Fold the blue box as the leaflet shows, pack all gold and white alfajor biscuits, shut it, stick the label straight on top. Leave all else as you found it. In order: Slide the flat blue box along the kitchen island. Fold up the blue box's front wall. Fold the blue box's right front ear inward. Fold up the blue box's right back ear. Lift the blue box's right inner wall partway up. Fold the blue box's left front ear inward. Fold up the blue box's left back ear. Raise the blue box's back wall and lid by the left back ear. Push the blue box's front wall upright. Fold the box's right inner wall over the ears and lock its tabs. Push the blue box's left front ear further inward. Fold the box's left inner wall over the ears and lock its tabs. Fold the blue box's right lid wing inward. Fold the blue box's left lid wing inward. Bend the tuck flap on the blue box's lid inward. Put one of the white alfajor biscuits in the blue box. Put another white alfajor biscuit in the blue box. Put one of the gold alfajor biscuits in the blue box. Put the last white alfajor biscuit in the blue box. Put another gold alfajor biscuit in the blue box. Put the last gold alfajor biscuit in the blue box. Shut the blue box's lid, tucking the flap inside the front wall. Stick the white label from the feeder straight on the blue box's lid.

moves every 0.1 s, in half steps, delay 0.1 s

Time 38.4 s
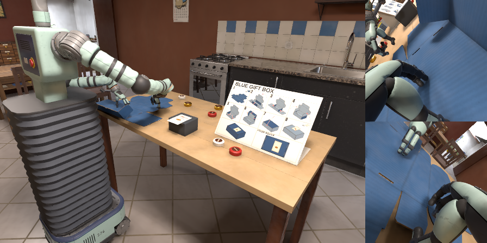C524 R458626591493599510441488580029t513511590i513568591m505536563e453566504 L400633607502600500410502544071t513505604i518420605m503423604e308589612

hold
hold
R500536504500498500500
R499570508
R490550513500498500500
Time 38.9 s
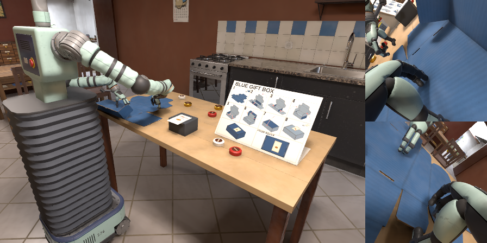C524 R459630591492599510441487580029t513511590i513568591m505536563e452568506 L400633607502600500410502544071t513505604i518420605m503424604e308589612

R482512516
R484482512
R484464511
R479454517
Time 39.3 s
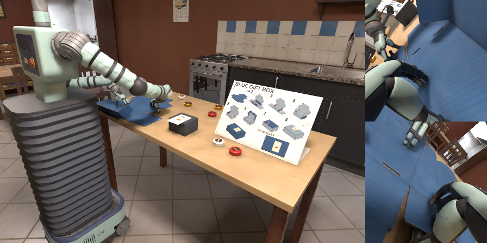C524 R456635594492599510440487579029t513511590i513568591m505536563e449570510 L400633607502600500410502544071t513505604i518421605m503424604e308589612

R469452526
R455458537
R448464545
R441478549t499501500e496492533
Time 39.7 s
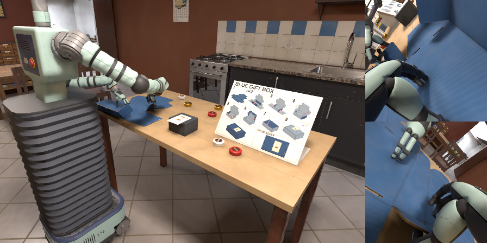C524 R449625599493599510440488579029t513511591i513568591m505536563e451567510 L400633607502600500410502544071t513505604i518421605m503424604e308589612

R438496551
R442520547
R449538541
R462546531
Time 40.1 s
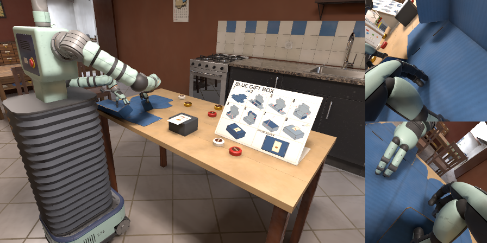C524 R436625610492599510440488579028t512511591i513568591m505536563e448568519 L400633607502600500410502544071t513505604i518421605m503424604e308589612

R476546520
R490528509t501500500
R500502500
R515472485
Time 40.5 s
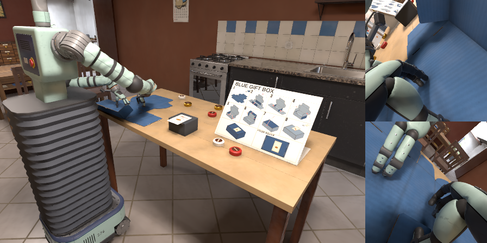C524 R430633615492599510440487579028t512512590i513568591m505536563e441571525 L400633607502600500410502544071t513505604i518420605m503423604e308589612

R534442471
R552444457
R559456450
R550448456
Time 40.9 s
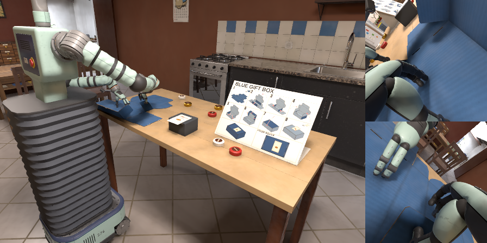C524 R437624609493599510440488579028t513511591i513568591m505536563e448568518 L400633607502600500410502544071t513505604i518420605m504423604e308589612

R538436462500496500500
R533454445500486500500
R532480422499478502500
R532494412497474501500
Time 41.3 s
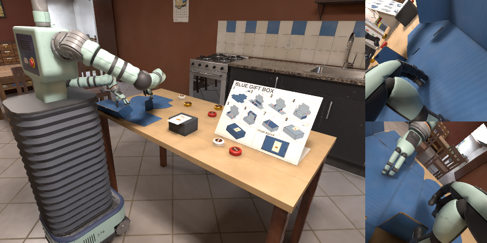C524 R446614598493599510437487576028t513511591i513568591m505536563e455562507 L400633607502600500410502544071t513505604i518420605m503424604e308589612

R531502409497474501500e514484443
R527516409499482502500
R523528412499488502500
R520536415
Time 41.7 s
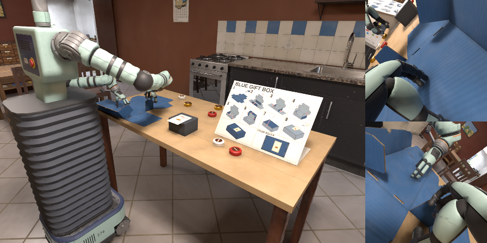C524 R453615578491599509425487565028t513511591i513568591m505536563e458560494 L400633607502600500410502544071t513505604i518420605m503424604e308589612

R516544415
R513546416498498499500
R512542424
R507524455
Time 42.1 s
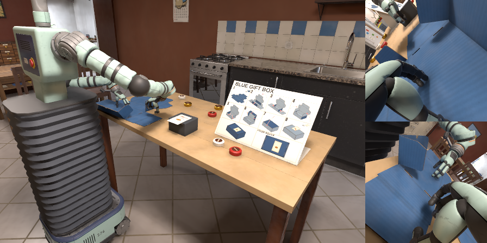C524 R457625559491599508423488563028t513511591i513568591m505536563e455562480 L400633607502600500410502544071t513505604i518420605m503424604e308589612

R502506486
hold
R499498502500500500500
hold
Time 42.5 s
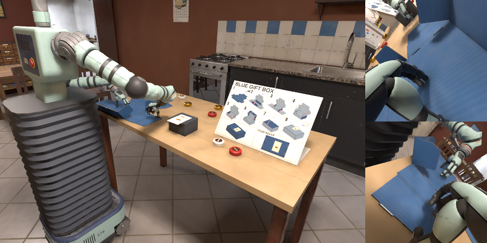C524 R458628553491599508423488562028t513511591i513568591m505536563e454562476 L400633607502600500410502544071t513505604i518421605m503424604e308589612

R499504502
R497530503
R492554503
R487540510
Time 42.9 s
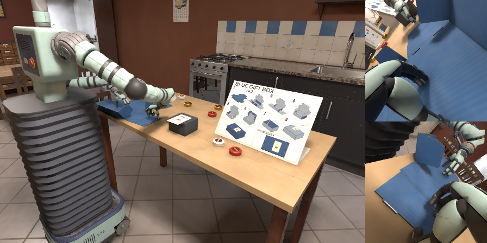C524 R458633553490599508423487562028t513511591i513568591m505536563e453564477 L400633607502600500410502544071t513505604i518421605m503424604e308589612

R484512512
R484500512
R486500511
R490500509
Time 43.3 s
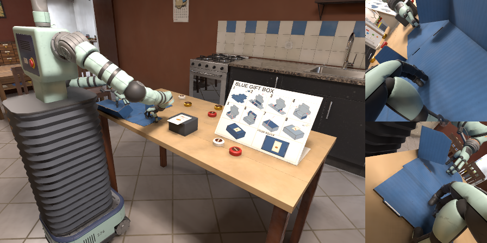C524 R455636556491599508423488562029t513511591i513568591m505536563e451568480 L400633607502600500410502544071t513505604i517421605m503424604e308589612

hold
R493498506
R493492506t499502499
R493482506t499503499
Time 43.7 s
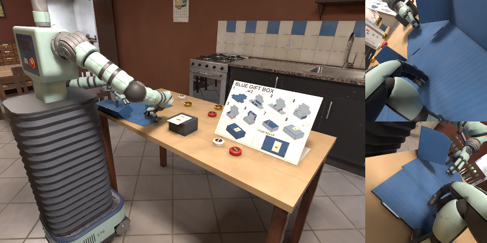C524 R455636556491599508423488562031t513509591i513568591m505536563e452568480 L401633607502600500410502544071t513506604i517421605m503424604e308589612

R493470506
R490458509t499504498
R483448514
R476444520t499505498
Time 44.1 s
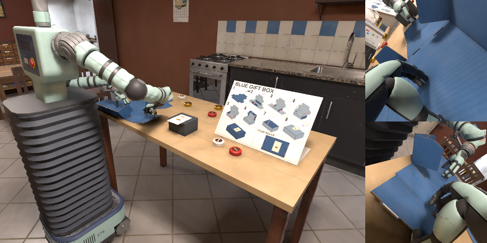C524 R454629556491599508423488563031t513509591i513568591m505536563e453565478 L401633607502600500410502544071t513506604i518421605m503424604e308589612

R472444525
R469450526t499505498
R475464522t500501499
R502490501t501498500
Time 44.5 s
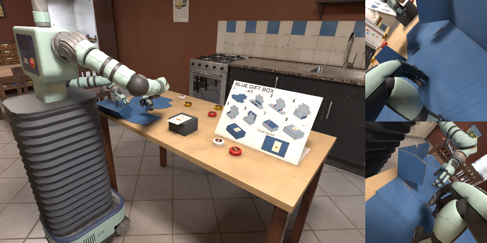C524 R448618561491599508423488562025t512514590i513568591m505536563e456560477 L400633607502600500410502544071t513505604i518420605m503424604e308589612

R530514476t501497501e500494491
R541526466
R540526468
R523516482
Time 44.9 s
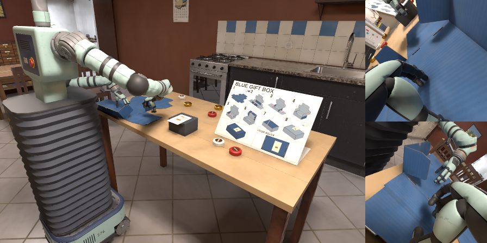C524 R454621556490599508423487562028t513511590i513568591m505536563e456559476 L400633607502600500410502544071t513505604i518420605m503424604e308589612

R507504494
R500498500
hold
hold
hold
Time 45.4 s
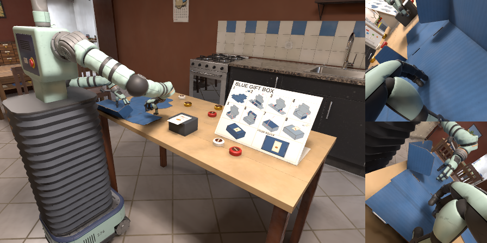C524 R456623554491599508423488562028t513511590i513568591m505536563e455560475 L400633607502600500410502544071t513505604i518420605m503424604e308589612

R499498502
R498498504
hold
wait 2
R500524500
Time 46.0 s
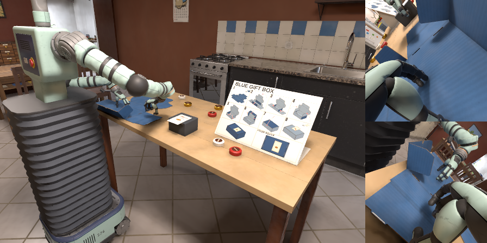C524 R456623555491599508423488562028t513511590i513568591m505536563e455560476 L400633607502600500410502544071t513505604i518420605m503424604e308589612

R500550500
R500558500
R498552499
R490530507
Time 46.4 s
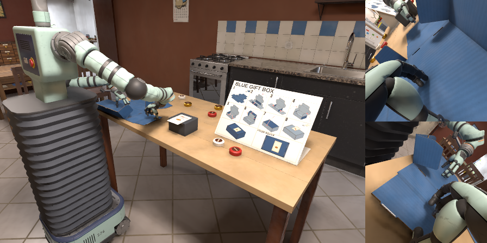C524 R456632555490599508423487562028t513511590i513568591m505536563e453565478 L400633607502600500410502544071t513505604i518420605m503424604e308589612

R483506514
R485484513
R492470509
R492458508
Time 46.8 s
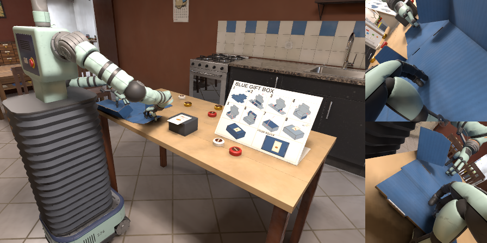C524 R454635556491599508423488562028t513511591i513568591m505536563e452567480 L400633607502600500410502544071t513505604i518420605m503424604e308589612

R487452510
R479448517
R474444524
R467442529
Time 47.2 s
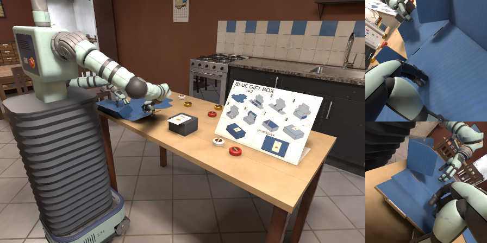C524 R451625559491599508423488562029t513511591i513568591m505536563e454563478 L400633607502600500410502544071t513505604i518420605m503424604e308589612

R459444534
R453444538t499500500
R451446542
R447454546
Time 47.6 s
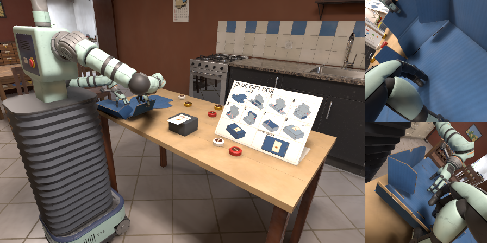C524 R442613566491599508423488562029t513511591i513568591m505536563e457558480 L400633607502600500410502544071t513505604i518421605m503424604e308589612

R441464549
R441472550
R441480550
R447486546t500501499
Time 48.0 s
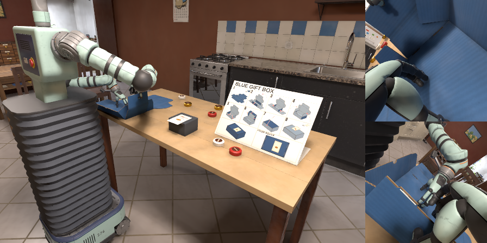C524 R429605576491599508423488562029t513510591i513568591m505536563e459558489 L400633607502600500410502544071t513505604i518420605m503424604e308589612

R462492531
R510488491
R558482453
R577480435
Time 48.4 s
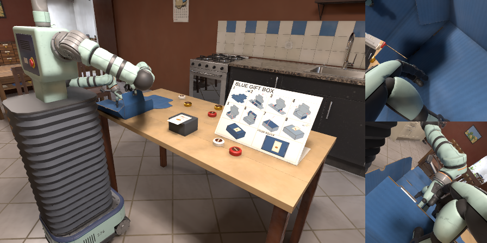C524 R424602581491599508423488562028t513512590i513568591m505536563e459558494 L400633607502600500410502544071t513505604i518420605m503423604e308589612

R578482432
R577490429
R572498425t500499500 L496508500
R571504422 L489470504500496500500e490502502
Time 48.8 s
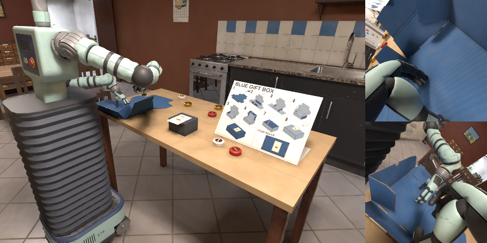C524 R441599566491599508423487562028t513512590i513568591m505536563e460551479 L400633607502600500410502544071t513505604i518420605m503424604e308589612

R566506424 L482428507500494500500e482492516
R537502451 L467404505500492500500t500499500i500499500e472482529
L450404500500492500500m500499500e460478531
L434414497498492499500t500501500e448478529
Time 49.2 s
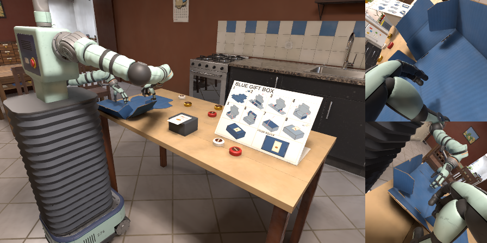C524 R454600552490599508423487562028t513511590i513568591m505536563e459546468 L397620608502600500408501540069t513501604i518420605m503420605e304587615

L421428496497490501500e437478525
L409450493499488502500e422482509
L400470489501486503500e407484492
R499498497 L395484485500484504500e398482479
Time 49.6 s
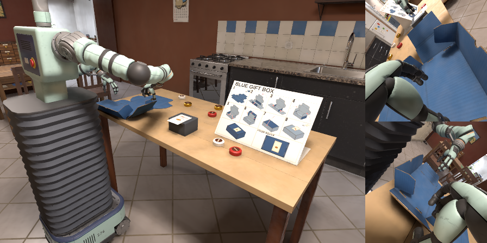C524 R454600552490599508423488562028t513511590i513568591m505536563e459546468 L380605607502600500406502533070t513502604i518419605m503419605e289583619

L400490484500484504500e401480472
L437494490499490502500
hold
L497498501
